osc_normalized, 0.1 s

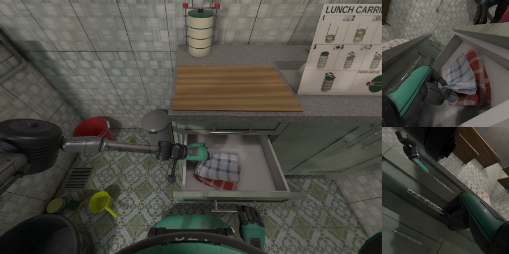R 215 -197 644, 84 0 -54, 54 0 84, 0, tips 15 45 122, 21 51 125, 4 46 123, -12 49 123, -27 59 110. L 413 -62 684, 26 -32 -91, 3 94 -33, 0, tips 15 -39 123, 17 -55 125, 6 -45 63, -10 -43 56, -22 -42 51. Base. Head 0 45. Camera 134 1 1289, 61 0 -79, 0 -100 0

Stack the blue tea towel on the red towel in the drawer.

[0.000, 0.000, 0.000, 0.000, 0.000, 0.000, 1.00, 0.000, 0.000, 0.000, 0.000, 0.000, 0.000, 0.000, 0.000, 0.000, 0.000, 0.000, 0.000, 0.000, 0.000, 0.000, 0.000, -0.002, 0.005, -0.002, -0.004, 0.002, 1.00, 0.000, 0.000, 0.000, 0.000, 0.000, 0.000, 0.000, 0.000, 0.000, 0.000, 0.000, 0.000, 0.000, 0.000, 0.000, 0.000, 0.000, 0.000, 0.000, 0.000]
